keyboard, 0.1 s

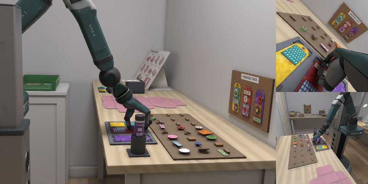R 15 343 1118, 0 100 2, 98 0 20, 4, tips 18 33 107, 18 59 108, 6 44 67. Base. Camera 343, 1 17 99, 100 -4 0

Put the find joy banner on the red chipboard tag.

> thumb 1 -2 1 index 0 2 0 middle 0 -2 0
